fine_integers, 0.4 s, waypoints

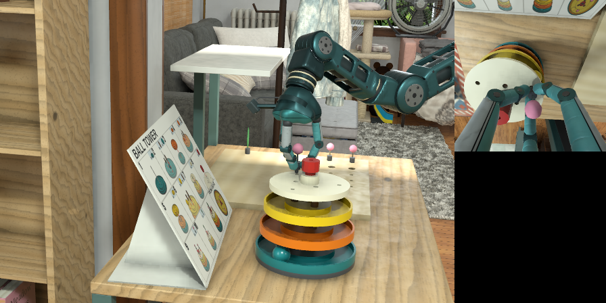R 543 388 195, -4 -3 -100, -39 -92 4, 10, tips 0 -10 152, 13 7 152, -13 8 153. Base. Camera 431 1729 585, 18 -95 -27, -98 -20 3
54303,38758,19502,30458,-6123,-472,964,0,-968,15196,1266,731,15191,-1305,753,15285,0,0,0

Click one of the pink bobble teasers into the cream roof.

54250,38913,19014,30436,-6118,-670,0,-100,-391,14922,-356,418,14384,795,-47,14087,-1,1,1
